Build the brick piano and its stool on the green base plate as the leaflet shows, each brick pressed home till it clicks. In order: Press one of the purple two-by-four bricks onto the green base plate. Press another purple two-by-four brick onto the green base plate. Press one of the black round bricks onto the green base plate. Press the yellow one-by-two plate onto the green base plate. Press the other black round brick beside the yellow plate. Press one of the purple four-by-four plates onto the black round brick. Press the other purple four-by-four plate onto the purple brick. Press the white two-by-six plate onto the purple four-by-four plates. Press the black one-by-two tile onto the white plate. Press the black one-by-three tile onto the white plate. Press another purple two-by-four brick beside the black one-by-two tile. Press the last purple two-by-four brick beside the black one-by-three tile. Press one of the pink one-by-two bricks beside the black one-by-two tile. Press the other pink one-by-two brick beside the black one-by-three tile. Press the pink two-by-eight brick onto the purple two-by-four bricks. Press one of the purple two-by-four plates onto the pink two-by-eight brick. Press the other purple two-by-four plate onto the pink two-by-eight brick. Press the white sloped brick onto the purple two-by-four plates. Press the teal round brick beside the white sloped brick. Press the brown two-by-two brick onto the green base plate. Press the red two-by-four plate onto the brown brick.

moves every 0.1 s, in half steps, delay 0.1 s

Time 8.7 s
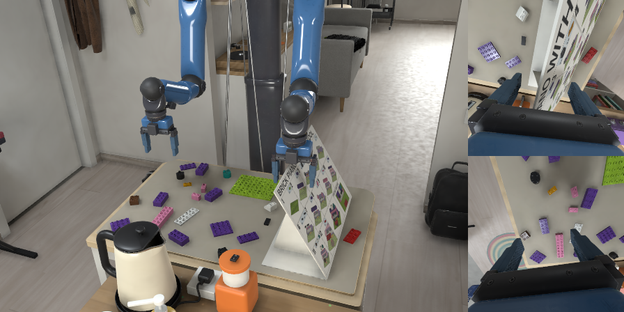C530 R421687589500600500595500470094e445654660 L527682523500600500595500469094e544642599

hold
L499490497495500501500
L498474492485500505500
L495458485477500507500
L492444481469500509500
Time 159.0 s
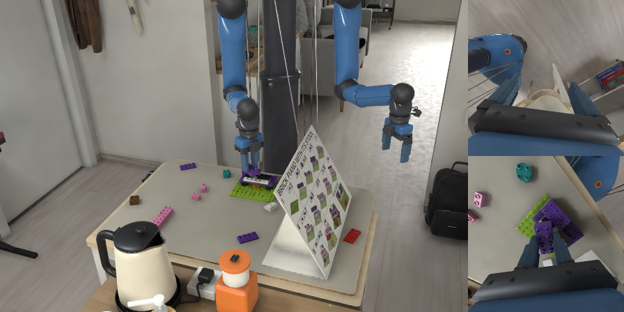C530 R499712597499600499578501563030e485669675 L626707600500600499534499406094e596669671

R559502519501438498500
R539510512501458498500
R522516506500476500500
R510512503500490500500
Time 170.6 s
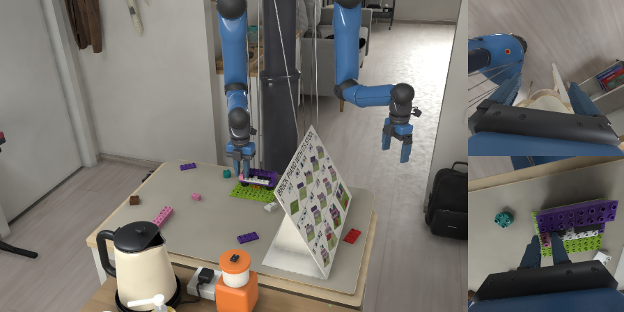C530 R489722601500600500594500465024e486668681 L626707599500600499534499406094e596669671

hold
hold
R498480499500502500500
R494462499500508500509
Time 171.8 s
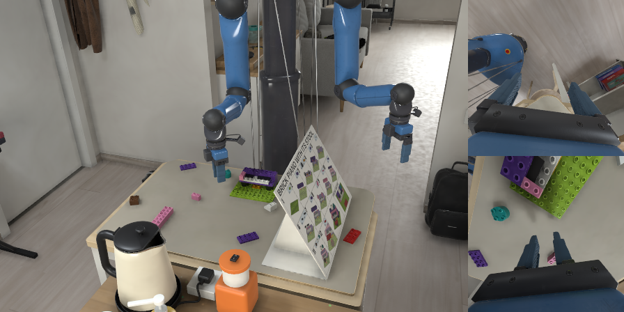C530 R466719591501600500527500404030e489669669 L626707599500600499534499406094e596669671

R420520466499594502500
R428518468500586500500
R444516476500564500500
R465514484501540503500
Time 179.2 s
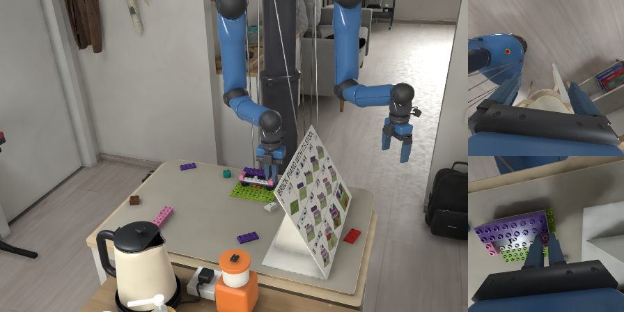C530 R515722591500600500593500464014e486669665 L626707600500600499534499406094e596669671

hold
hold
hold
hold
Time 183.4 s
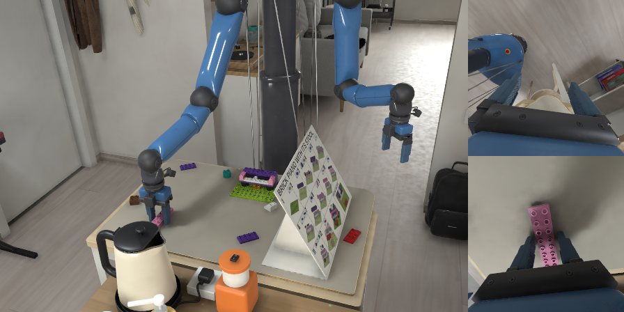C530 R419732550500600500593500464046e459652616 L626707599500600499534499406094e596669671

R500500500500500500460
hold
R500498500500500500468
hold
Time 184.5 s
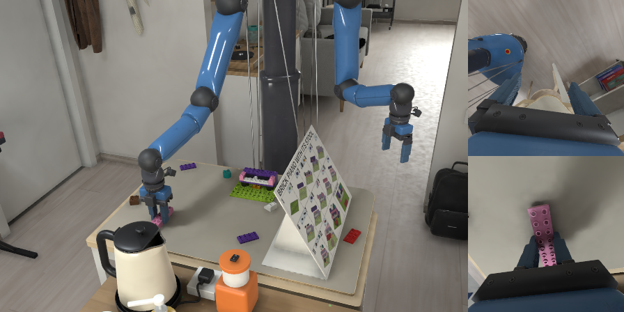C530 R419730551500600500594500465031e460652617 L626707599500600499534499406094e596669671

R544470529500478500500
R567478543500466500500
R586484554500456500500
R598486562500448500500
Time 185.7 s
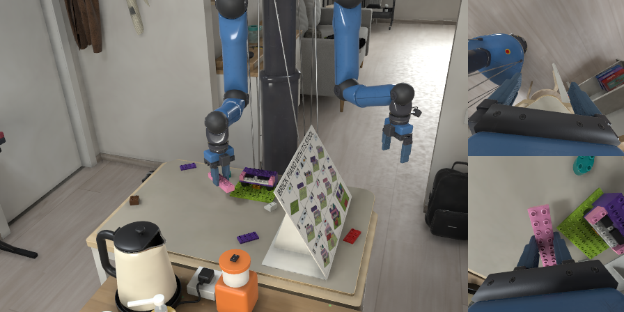C530 R473716584499600500581500558031e487669662 L626707599500600499534499406094e596669671

R604494563501446498500
R598498559501450498500
R588502555501454498500
R565510539499466497500
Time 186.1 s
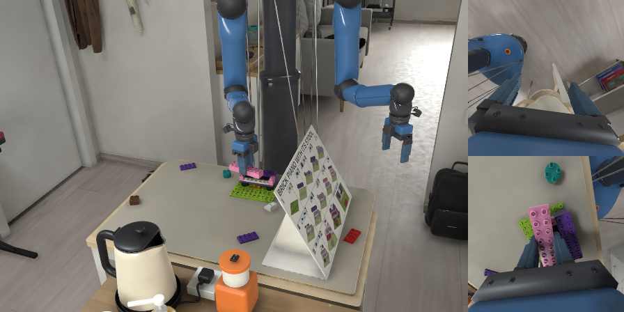C530 R495714598499600500552500585031e485668676 L626707600500600499534499406094e596669671

R541514525499478497500
R521510512
hold
hold
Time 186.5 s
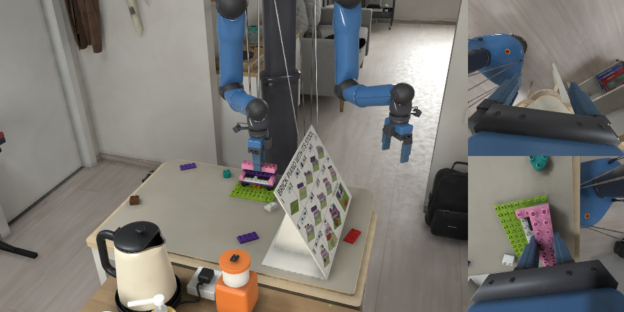C530 R505716604500600500536500593031e482668680 L626707600500600499534499406094e596669671

hold
hold
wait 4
R500504500
R501508498502498501500
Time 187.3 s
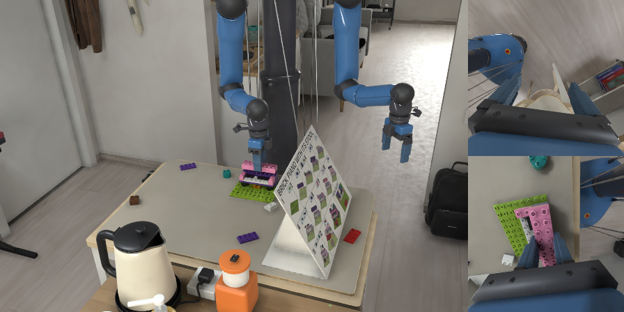C530 R505716604500600500536500593031e482668680 L626707599500600499534499406094e596669671

R501508498
R500508500
R500518500
R500526500
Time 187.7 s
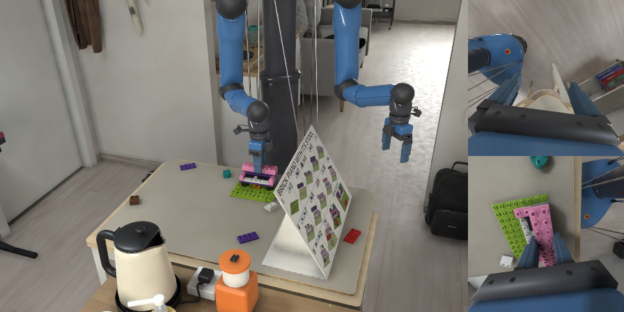C530 R505718604500600501535499594031e482668679 L626707599500600499534499406094e596669671

R500532500
R500538500
R500538500
hold
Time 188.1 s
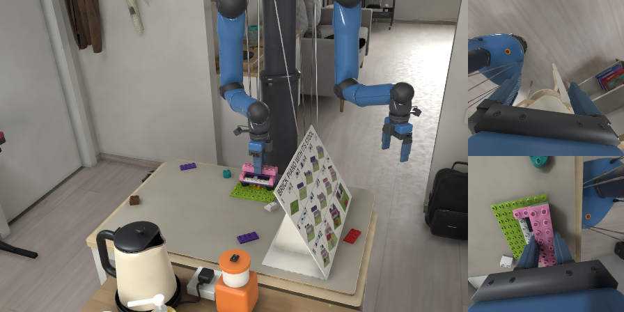C530 R506719604500600499535501594031e482667679 L626707600500600499534499406094e596669671

hold
R499528502
R499526502
R500514500
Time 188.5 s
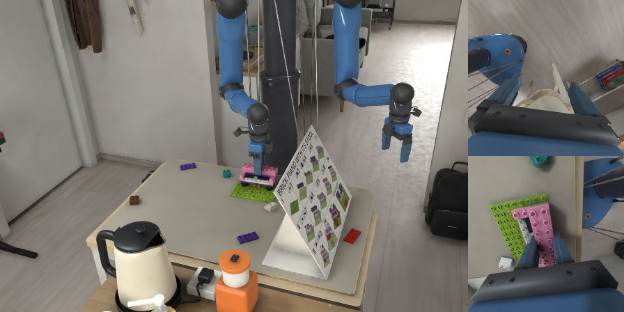C530 R506720604500600500535500594031e482668679 L626707600500600499534499406094e596669671

R500504500502500501510
R500500500502500501506
hold
hold
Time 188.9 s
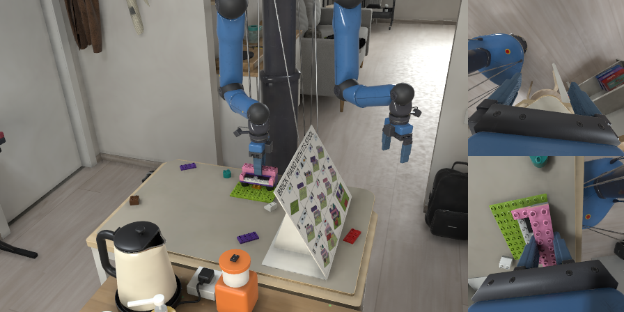C530 R506720604500600500535500594031e482668680 L626707599500600499534499406094e596669671

hold
hold
hold
hold
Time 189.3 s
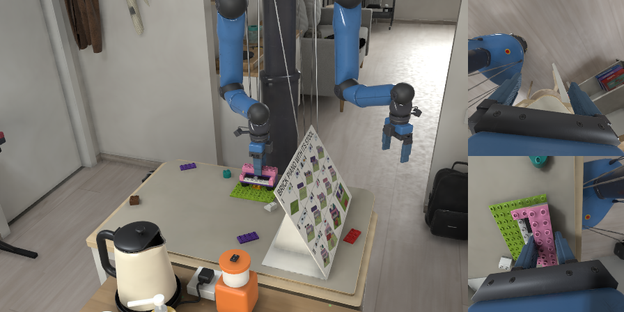C530 R506720604499600500535500594037e482668679 L626707600500600499534499406094e596669671

hold
R500476500
R500454500500500500509
R499456490498498499500
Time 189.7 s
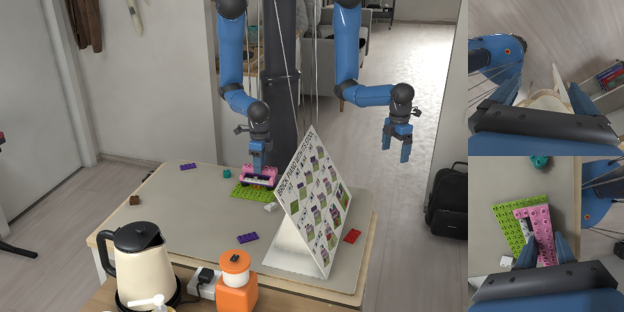C530 R506716604499600500535500594037e482668679 L626707599500600499534499406094e596669671

R497468475500494500500
R492484448500486500500
R486500422500480500500
R483512401500476500500
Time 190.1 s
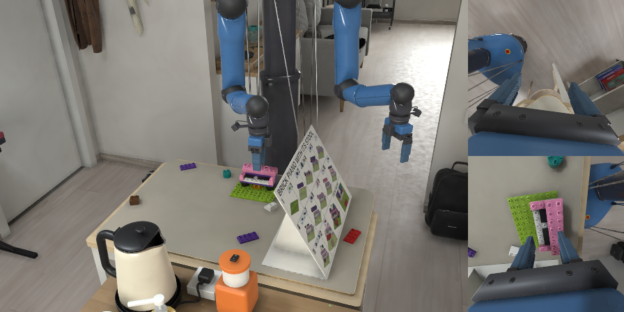C530 R504711596500600500528500596046e484669673 L626707600500600499534499406094e596669671

R481518388500470500500
R480522383500468500500
R480522383500470500500
R480524383497470501500
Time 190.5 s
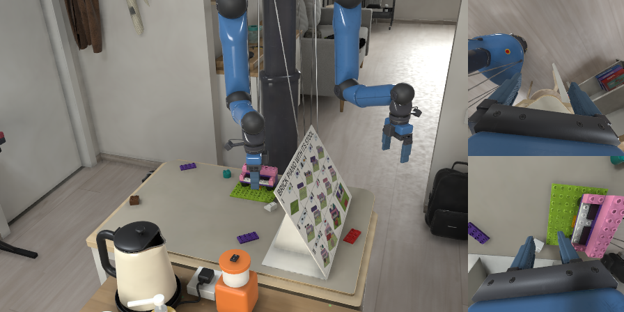C530 R500715571500600501506499600046e489669652 L626707599500600499534499406094e596669671

R481524384497470501500
R481524384498468499500
R480524383498468499500
R482522391499472502500
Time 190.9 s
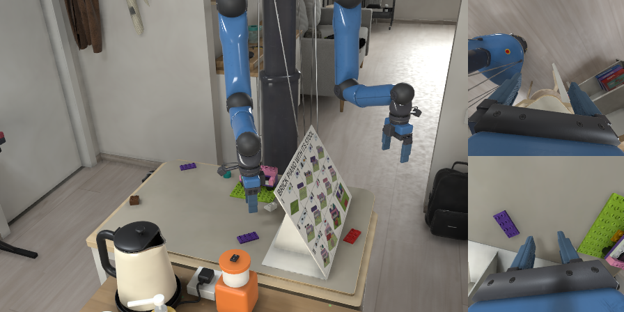C530 R495720545501600501483499598046e490663628 L626707600500600499534499406094e596669671

R484520402497474501500
R488514427497480501500
R492510451497488501500
R497504477497494501500
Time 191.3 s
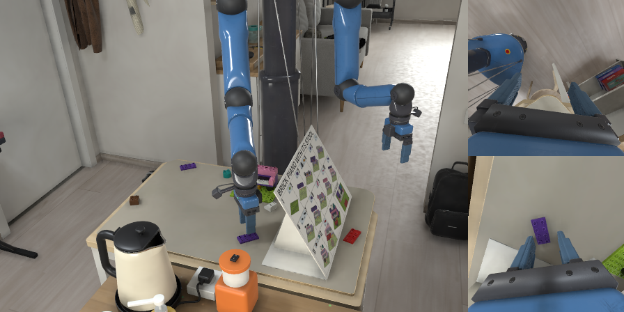C530 R492724526500600501466499594046e489650606 L626707599500600499534499406094e596669671

R500500496
hold
hold
hold
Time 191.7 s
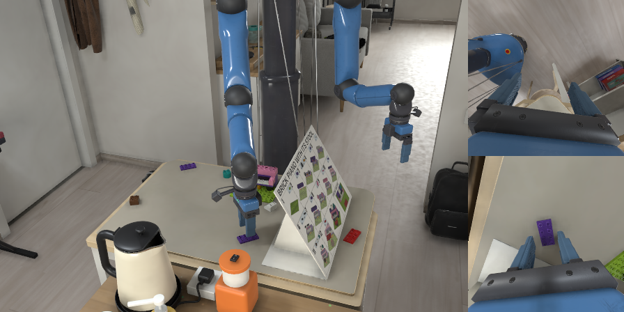C530 R492724525500600500465500593046e489647603 L626707600500600499534499406094e596669671

hold
hold
R500512500
R502526501
R502530501
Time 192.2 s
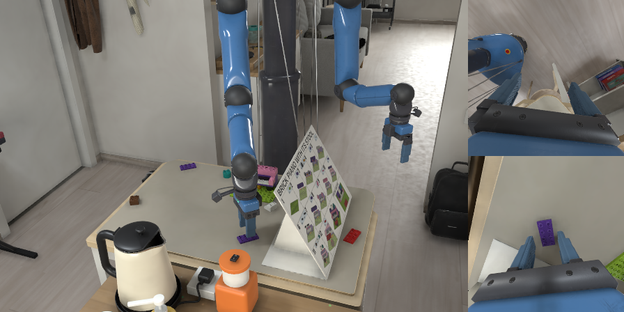C530 R492726525500600500465500594046e489647602 L626707599500600499534499406094e596669671

R501530503
R500522500
R500512500
hold
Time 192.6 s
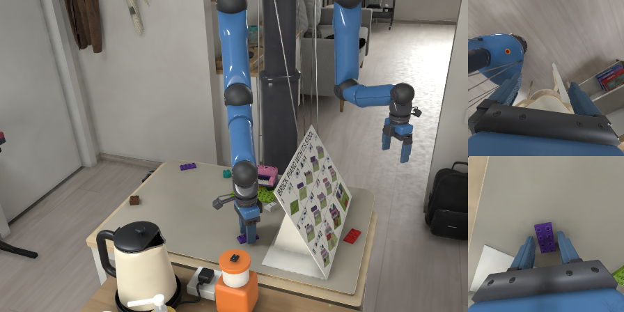C530 R492732525500600500465500594046e489644600 L626707599500600499534499406094e596669671

hold
R500500500500500500460
R500500500501500498460
R500500500500500500460
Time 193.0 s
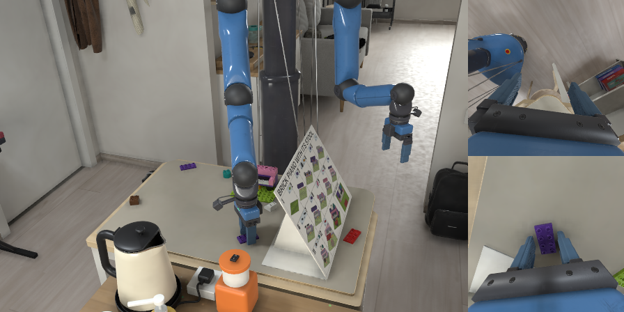C530 R492733525500600500465500594046e489644599 L626707600500600499534499406094e596669671

hold
R500498500500500500467
hold
hold
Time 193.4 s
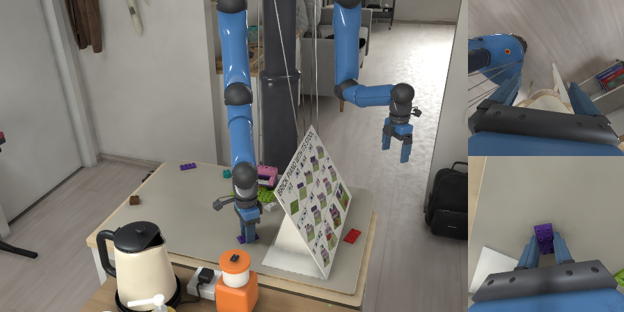C530 R492733525500600500465500594031e489644599 L626707599500600499534499406094e596669671

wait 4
R501478505500502500500
R504456512500504500500
R510458534500508500500
R514466558500514500500
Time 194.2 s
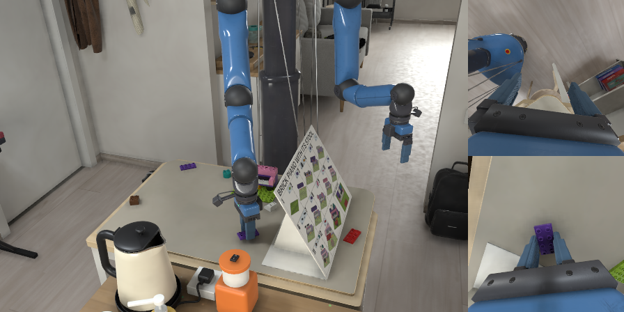C530 R492728526500600500466500594031e489647603 L626707599500600499534499406094e596669671

R520472582502522501500
R526476600503526499500
R530476614501530498500
R533474620500532500500
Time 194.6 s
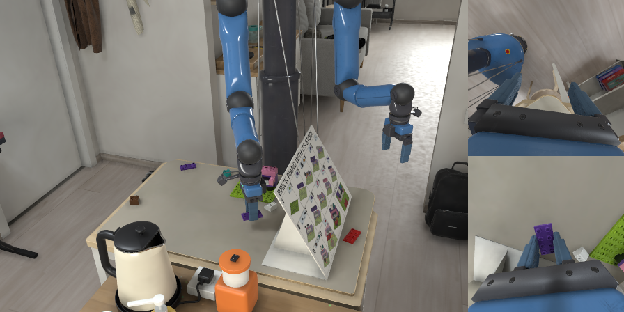C530 R497721542500600500480500598031e490660622 L626707599500600499534499406094e596669671

R533474623502532501500
R532476625503534499500
R532476625503534499500
R533474623503532499500
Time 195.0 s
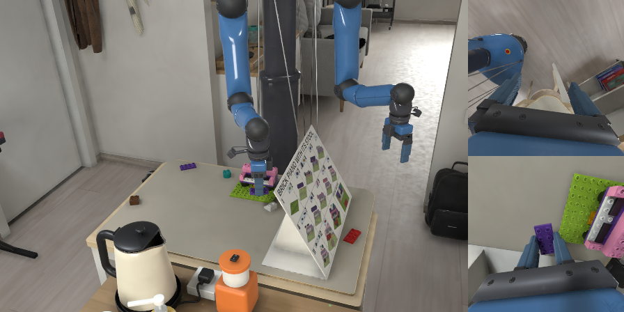C530 R504715568500600499505501600031e490668647 L626707600500600499534499406094e596669671

R532478617503532499500
R529486611501530498500
R523498586501522498500
R515510556503514499500
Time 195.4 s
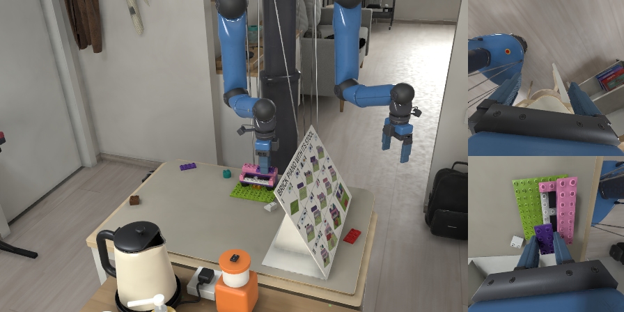C530 R511711593500600499528501596031e485669668 L626707600500600499534499406094e596669671

R507512527503508499500
R502506508
hold
hold
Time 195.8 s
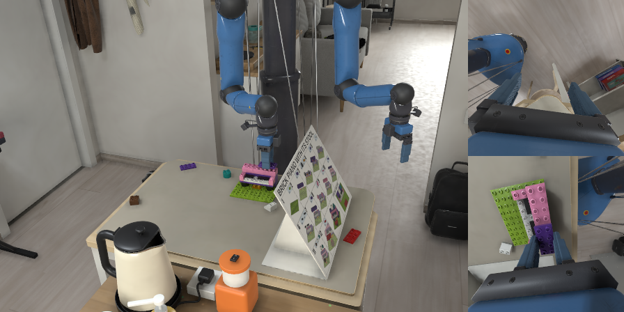C530 R513712601500600500535500594031e483669673 L626707600500600499534499406094e596669671

hold
hold
hold
hold
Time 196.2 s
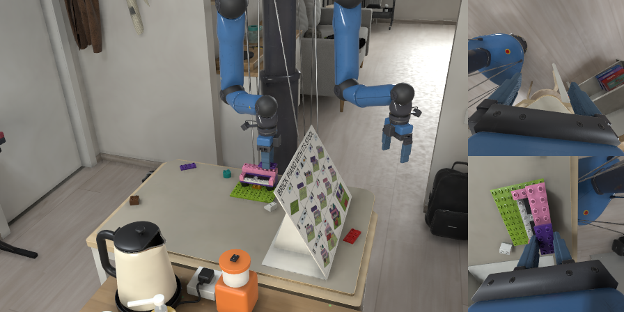C530 R513712601500600500535500594031e483669673 L626707600500600499534499406094e596669671

hold
R500504500
R501508498499502502500
R500508500
R500508500
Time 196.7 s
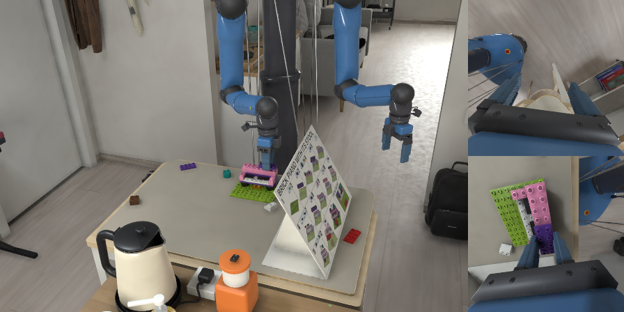C530 R513713601499600500536500593031e482669673 L626707600500600499534499406094e596669671

R500516500
R500522500
R500528500
R500528500
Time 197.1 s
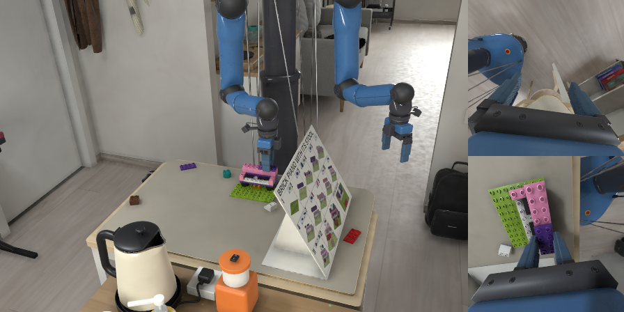C530 R513715601499600499536501593031e482668673 L626707600500600499534499406094e596669671

R500528500
hold
hold
R500514500
R500504500503500499510
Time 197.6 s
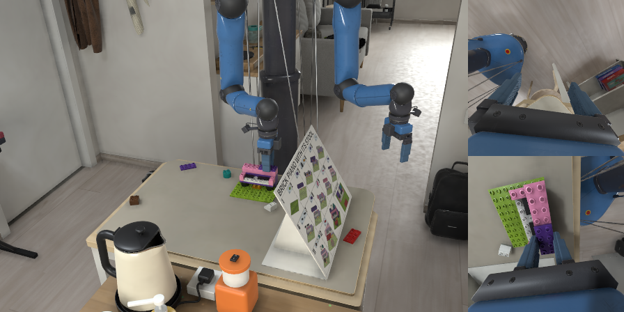C530 R513715601499600499536501593031e482669673 L626707600500600499534499406094e596669671

R500500500503500499506
hold
hold
hold
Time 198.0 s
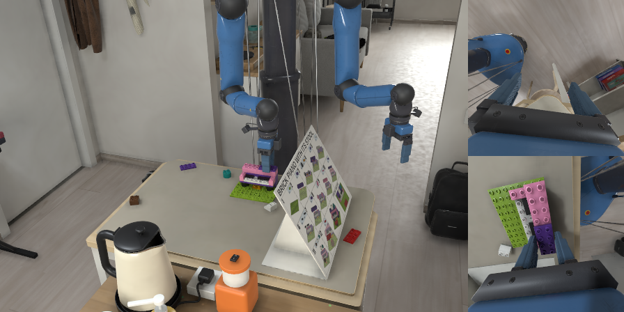C530 R513715601500600500536500593037e482669673 L626707599500600499534499406094e596669671

hold
hold
R500500500
hold
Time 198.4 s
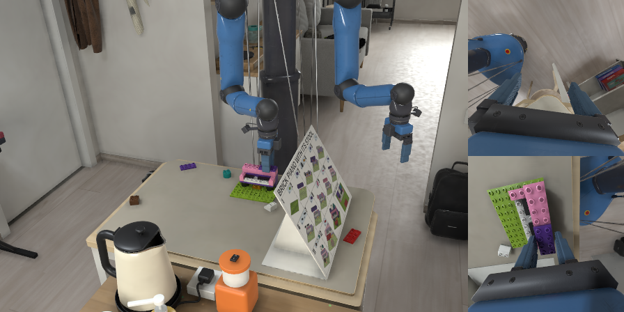C530 R513715601500600500536500593037e482669673 L626707599500600499534499406094e596669671

hold
L512500526500490500500
L527500556500480500500
L539500582500472500500
L545500592500468500500
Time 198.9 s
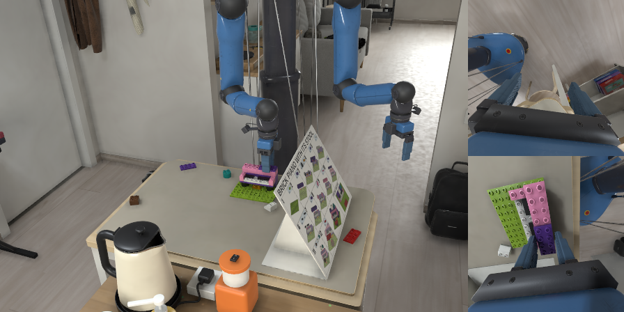C530 R513715601500600500536500593037e482669673 L629707605500600499541499409094e595669675

L538500577502474501500
L526500550502484501500
L512500523501492498500
hold
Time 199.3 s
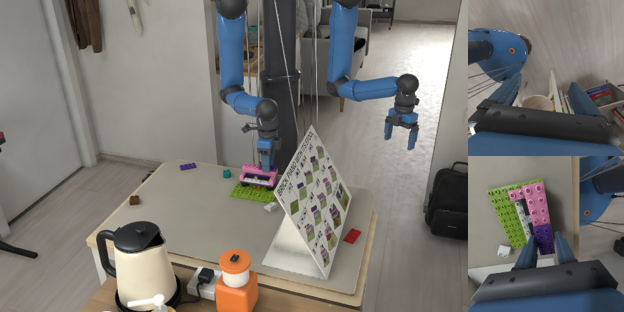C530 R513715601500600500536500593037e482669673 L637707621499600499557500418094e590669682

L500500500
hold
hold
hold
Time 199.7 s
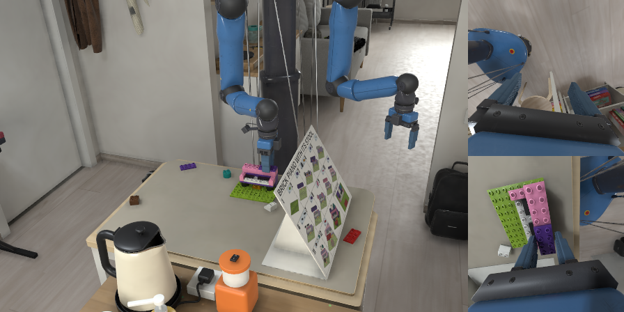C530 R513715601500600500536500593037e482669673 L637707622500600500558500419094e589669683

R500496500 L500496500
R500484500e499482502 L500484500e501484498
R500470500e499468502 L500470500e500468500
R500468500e499464502 L500466500e500464500
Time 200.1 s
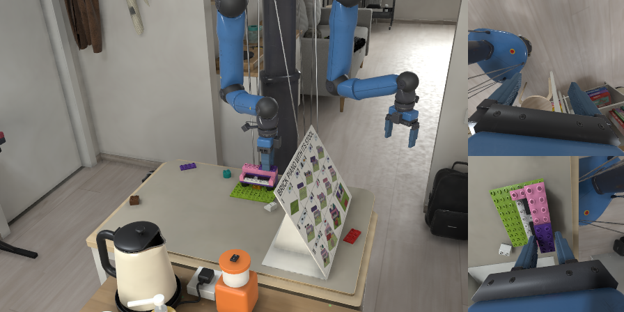C530 R513712601500600500536500593037e482667673 L637704622500600500558500419094e590668683

R499478502e500476500 L499478502e500476500
hold
R500498500
hold
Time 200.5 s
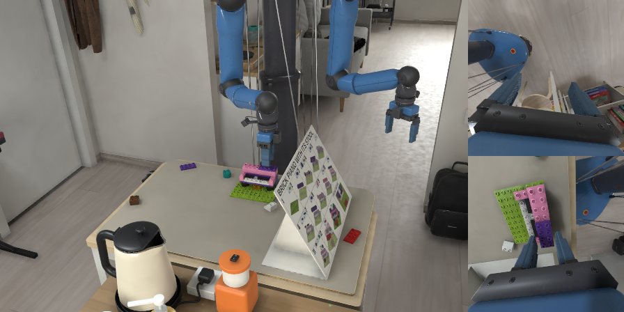C530 R513709601500600500536500593037e482662674 L637700622500600500558500419094e589663683

hold
hold
L500498500 B500500498
B499500489
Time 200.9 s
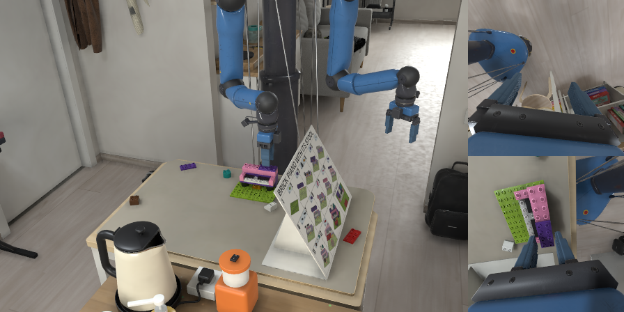C530 R513709601500600500536500593037e482662673 L637700622500600500558500419094e589663683

B499500475
B500500461
B501500449
B500499440
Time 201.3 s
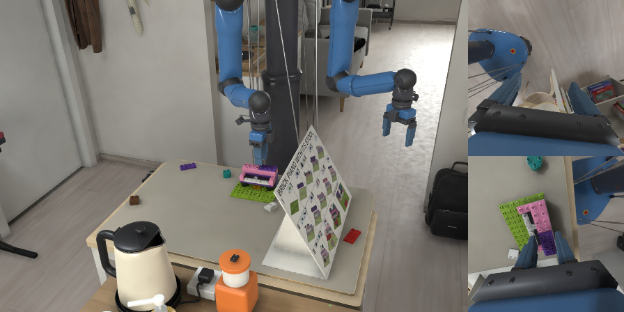C530 R505709604500600500544500590037e481662678 L631700614500600500550499414094e589663680

B500499433
B500500429
B500501428
B500500430
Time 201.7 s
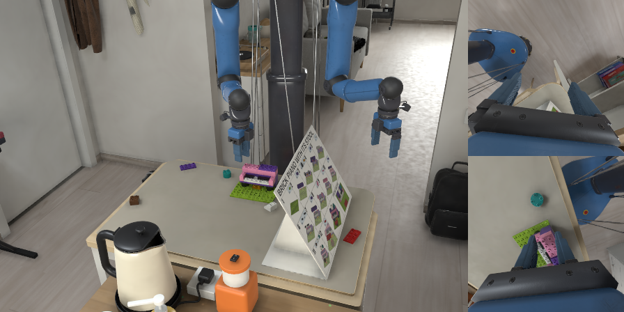C530 R488709612500600500562500579037e480662689 L613700596500600500531500405094e586663669

B500500436
B500500444
B500500456
B500500468
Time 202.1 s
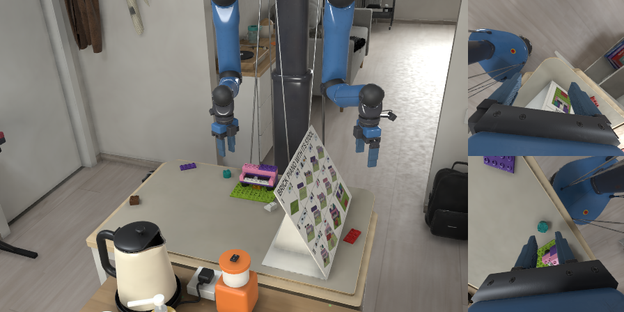C530 R474709623500600500575500566037e481662700 L594700584500600500513500401094e581663660

B500500482
hold
hold
hold
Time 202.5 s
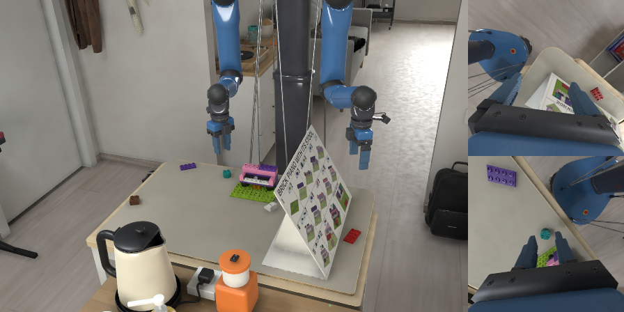C530 R471709626500600500578500563037e482662704 L589700581500600500509500400094e579663658

hold
hold
R487506506500518500509
R473512510500540500500
